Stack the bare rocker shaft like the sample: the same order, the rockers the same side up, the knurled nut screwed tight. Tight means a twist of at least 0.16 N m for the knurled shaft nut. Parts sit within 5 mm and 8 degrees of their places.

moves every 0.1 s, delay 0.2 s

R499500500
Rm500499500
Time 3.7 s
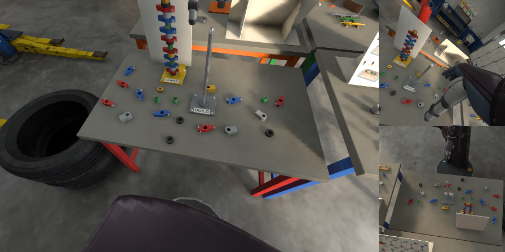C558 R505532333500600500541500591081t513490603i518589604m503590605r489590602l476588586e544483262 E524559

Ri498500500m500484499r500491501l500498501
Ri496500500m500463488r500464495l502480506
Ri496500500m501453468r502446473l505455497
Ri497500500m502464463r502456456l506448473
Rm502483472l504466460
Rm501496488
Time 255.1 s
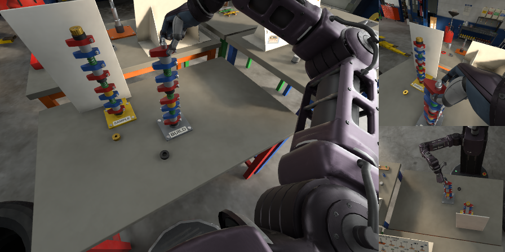C552 R483553360458587473445500584015t513521605i513559606m506538553r492536547l482536543e570542324 E472552

R506483503t500483500i500517500m500499506r500499504l501498503
R512477507t500487500i500512500m500498506r500499503l501498505
R518474509t500493500m500499506r500498505l500499503
R523479503m500500504r500500503l500498503e509492493
R525486491r499501503l500499502
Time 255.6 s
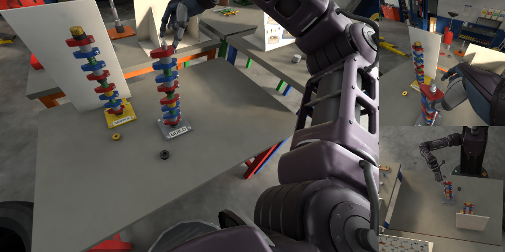C552 R486546363458586473445500584037t513505605i513574606m506536558r492535550l482534546e569540325 E472552

R524496472r500500502l501499502
R521506455500501500500m500500501
R511520449500502499500l500500501
R500532452500503499500r500499501
R488544462499504500500l500500501
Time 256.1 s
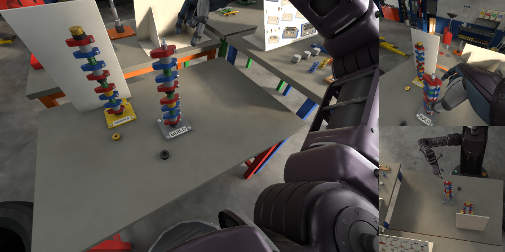C552 R497543352458587473446499584038t513505605i513574606m506536562r492534554l483532549e579539318 E472552

R482551472499505500500
R480554480499504500500
R480555484500503500500
R481556486500503500500
R483557488e495513506
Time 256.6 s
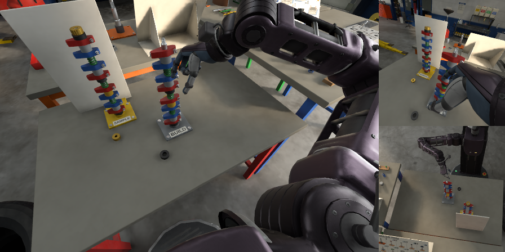C552 R491566337456587476452500588038t513505605i513574606m506536562r492533555l482532550e586546313 E472552

R486558489e494512506
R489559489
R491559489
R493560490500499500500
R495559492
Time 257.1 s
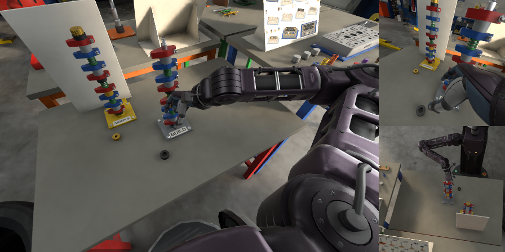C552 R484594332456587477454500589038t513505605i513574606m506536562r492533555l482532550e583553316 E472552

R497558493500498500500
R498548494
R499536496
R499519498
R499508499
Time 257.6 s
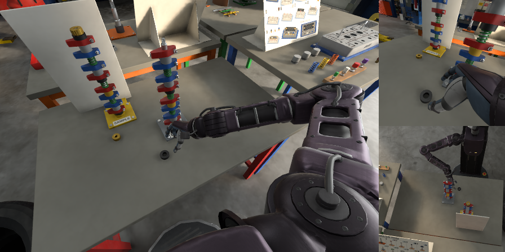C552 R483621328456586475452501588038t513505605i513574606m506536562r492533555l482532550e579565318 E472552

hold
hold
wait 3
R500499501
hold
hold
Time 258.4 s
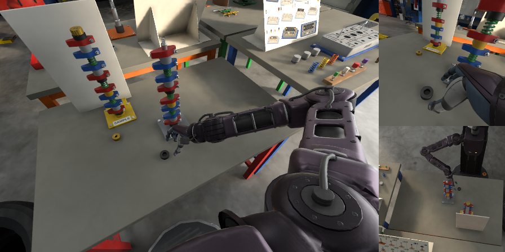C552 R483624328456586476452500588038t513505605i513574606m506536562r492533555l482532550e578568318 E472552

hold
R491506495t499504500i499496500
R483513491t499508500
R480520489t500503500i500496500e480517509
R485521492t500502500i500496500
R492518495t500502500i500496500
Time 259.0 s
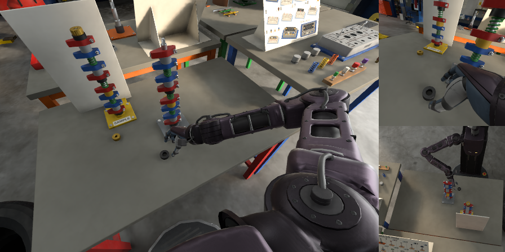C552 R480627327456586476452500588034t512508605i512571606m506536562r492533555l482532550e575570320 E472552

R497512497i500496500
R499506499t500499500i500500499
R499502499501500500500t501505499i501494499
Rt501513498i502487498m500500498r500500498l500501498
Rt501521496i502480496m500500497l501500498
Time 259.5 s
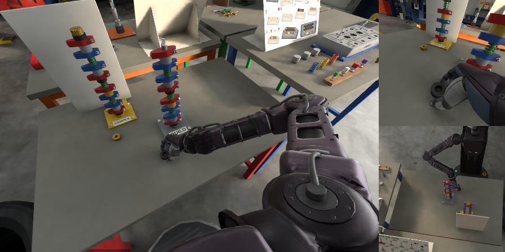C552 R476634325456586476452500588028t513511605i513566605m506536562r492533555l482532550e571575321 E472552

Rt499498501i499504501m500500501r500500501l500500501
Rt499495501i499508501
Rt499494501i499509501r500500501l500500501
Rt499495500i500504500
Rt499506500i500495500
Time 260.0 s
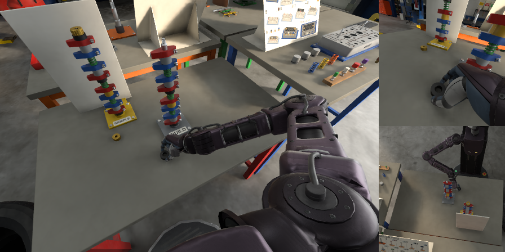C552 R476634325456587476452500588021t513516605i513563605m506536562r492533555l482532550e571576321 E472552

Ri500495500
Rt499506500i500495500
Rt499506500i500494500
Rt499503500
Rt499505499i500496499m500500499
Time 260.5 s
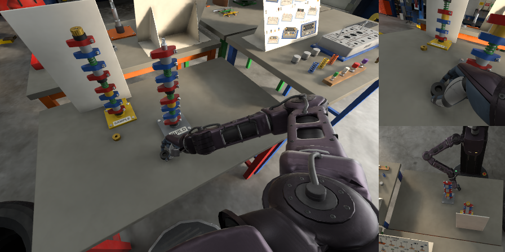C552 R476634325456587476452500588019t513518605i513563605m506536563r492533555l482533550e571576321 E472552

Rt500514496i501489497m500500498r500501498l500501499
Rt501521493i503482494m500500497r500500497l500500498
R499498500t500516496i502486497
R499495500t499509498i501492498m500500497r500500498l501500498
R500488500500501500500m500500497r500500498l501501498
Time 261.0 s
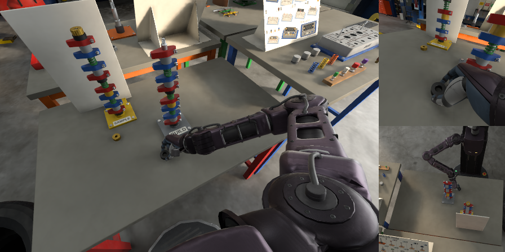C552 R476634325456587476452500588016t514520605i512560605m506536561r492534554l482533549e571576321 E472552

R500481500t500509498i501491498r500500498
R500474500500500500500t501509498m500500497r500500498l500500498
R499470500t502511498i502488498r500500498l500500498
R500462502t502513497i502486497m500500497r500500498
R501451505t502515496i502484496l500500498e508472502
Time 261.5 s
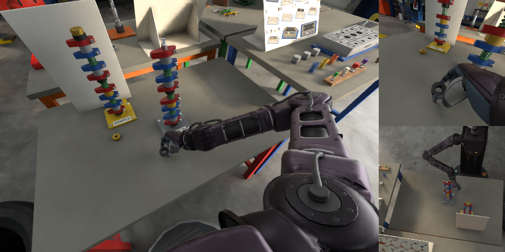C552 R476628325456587476453500588016t513520604i513561605m506536557r492534551l483534546e572572321 E472552

R503443508t501518495i502483495m500501498r499501499l500501499e509465501
R503440510t501520494i502481495l500501499
R503440510i502480494m500501499r500501499
R503439510t502521494r500501499l500501499
R503440509
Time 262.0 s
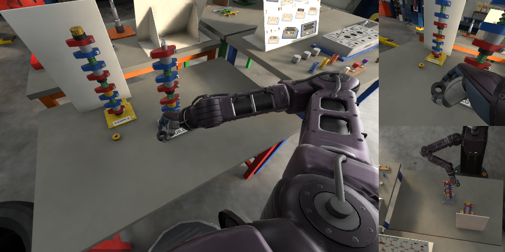C552 R477604328456587477453500588016t513520604i513560605m506537553r492534548l482534544e575559322 E472552

R502440509
R502440508
R502440509
R502441510t501520493r500501499e495475500
R501440513
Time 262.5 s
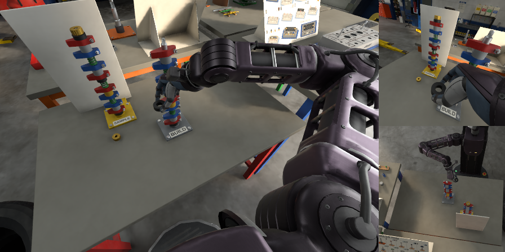C552 R479575333456587477453500588016t514520605i512560605m506538553r492535547l482535543e577547321 E472552

R502443518
R503445524
R504456534
R504471545
R504489547t500520494i504480494
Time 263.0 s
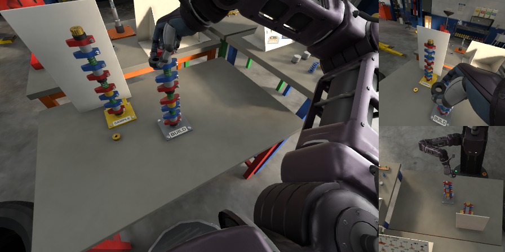C552 R481546341456587476452500588016t514520604i512560605m506538553r492536547l482535543e573537322 E472552

R503504539
R502509524
R501507510
hold
hold
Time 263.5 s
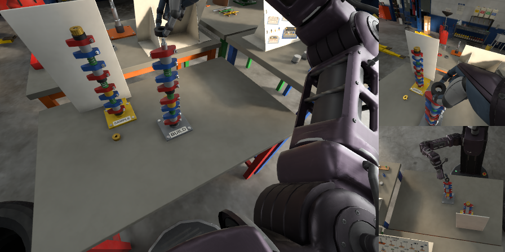C552 R482541360456587476452501588016t512521604i514560605m506538553r492536547l482535543e567536325 E472552

hold
hold
Rt503520495i501480494
R499499498
hold
R499499498
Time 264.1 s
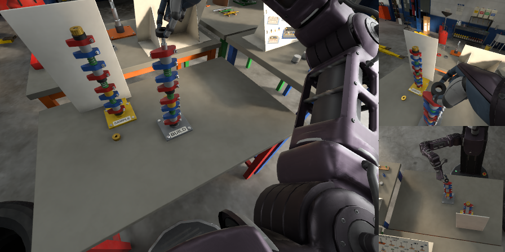C552 R483542361456587476453500588016t512520604i514560605m506538553r492536547l482535543e567536325 E472552

hold
hold
R499502497
R499505497
R500508497
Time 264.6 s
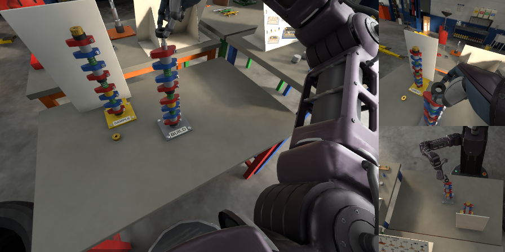C552 R483542360456587476453500588016t514520605i512560605m506538553r492536547l482535543e567536325 E472552

R500509499
R500511499
R499512499
R500511499
R499508499
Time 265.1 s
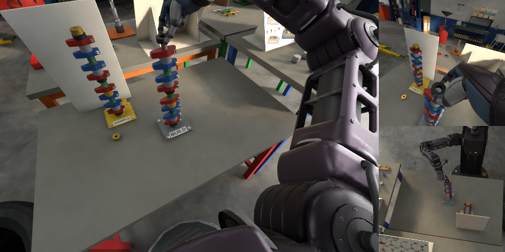C552 R482546360456587476452500588016t514520605i512560605m506538553r492536547l482535543e569538325 E472552

R499505498
hold
hold
hold
Rt501515496i503485496
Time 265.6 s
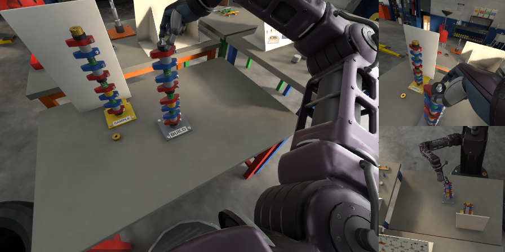C552 R482549360456587476453500588016t514520605i512560605m506538553r492536547l482535543e570540324 E472552

R499498499t500505499i501495499
R499497499t500499500i500501500
R500495499t500497500i499503500
R502489500t500495500i499505500
R506482502t500486499i500512500m500499504r500499503l500499503e500490498
R512476505t500489500i501508500m500499506
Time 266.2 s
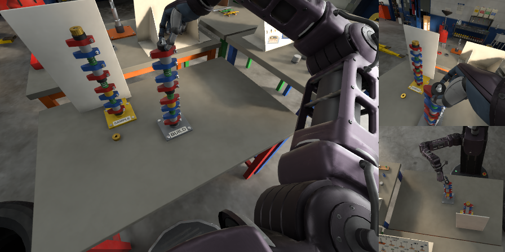C552 R483549360456587476453500588019t513518605i512562605m506538553r492536547l482535543e569540324 E472552

R517475510m500499507r500498506l501498505
R511480516502500497500t500498500m500500505r500499503l500500503
R498488522503501494500t499500500m500500503e484483504
R476497526504502492500m500500502r500500502l500500501e470475508
R460503528505504492500l500500501e458476511
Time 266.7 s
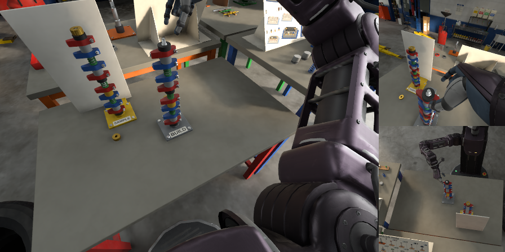C552 R488539364457587477453500588035t513506605i513571605m506536560r492534552l482533547e568535324 E472552

R449512522505504492500l500500501e452485513
R446519512504504493500r500500502l500500501e454492511
R448526498504504493500l501499502
R452531487504503494500
R458535476503501495500
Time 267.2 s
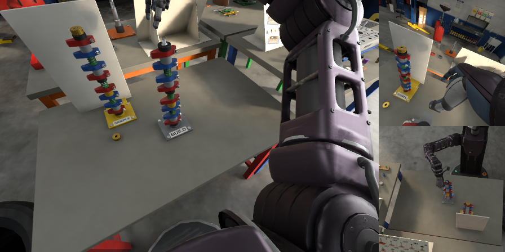C552 R471542375468593484457501590035t512507605i513571605m506536562r492534554l482534549e549526329 E472552

R463537471503500495500
R468539467502499495500
R471541466502498496500
R473543467502498496500e481508503
R475544468503497496500e480507502
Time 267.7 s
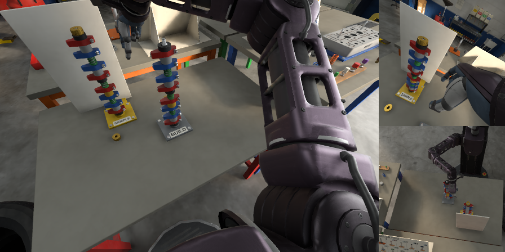C552 R451559366477597489458500591035t512507605i513571605m506536562r492534555l482533550e537528332 E472552

R477546471502496495500
R479548473502495495500
R480551479502495495500
R480553483503494496500
R482555489503493496500
